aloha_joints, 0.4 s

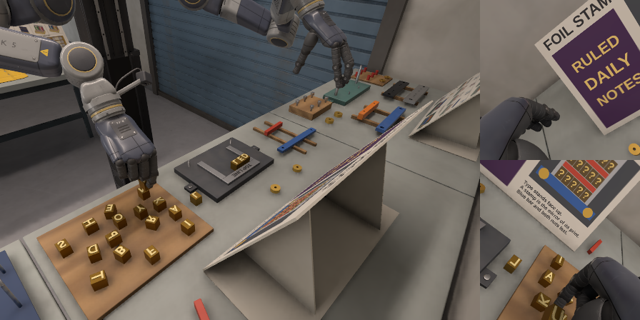R joints 71 88 -114 128 35 -58 77, 404 -224 929, 0 1 -100, 100 0 0, 8, tips 15 30 124, 15 62 125, 7 45 63, -10 42 56, -22 42 51. L joints 40 73 -57 100 48 -97 40, 543 187 1089, 0 0 -100, -100 0 0, 96, tips 15 12 123, 21 -106 124, 4 -106 125, -13 -107 122, -28 -104 102. Torso joints 604. Base. Camera 826 -433 1305, -51 63 -59, 75 66 5
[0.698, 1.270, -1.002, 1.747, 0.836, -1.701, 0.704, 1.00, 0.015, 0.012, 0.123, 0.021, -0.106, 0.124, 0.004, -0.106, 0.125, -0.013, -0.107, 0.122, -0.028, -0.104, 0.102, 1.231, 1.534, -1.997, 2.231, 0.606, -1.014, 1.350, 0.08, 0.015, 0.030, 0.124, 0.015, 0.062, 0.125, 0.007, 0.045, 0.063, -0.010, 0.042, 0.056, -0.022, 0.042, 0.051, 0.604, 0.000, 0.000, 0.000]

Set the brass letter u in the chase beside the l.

[0.700, 1.269, -1.002, 1.750, 0.837, -1.702, 0.705, 1.00, 0.015, 0.012, 0.123, 0.021, -0.106, 0.124, 0.004, -0.106, 0.125, -0.013, -0.107, 0.122, -0.028, -0.104, 0.102, 0.751, 1.411, -1.874, 2.096, 0.616, -1.323, 1.546, 0.00, 0.016, 0.042, 0.120, 0.017, 0.050, 0.121, 0.007, 0.045, 0.063, -0.011, 0.043, 0.056, -0.021, 0.041, 0.052, 0.605, 0.000, 0.000, 0.000]
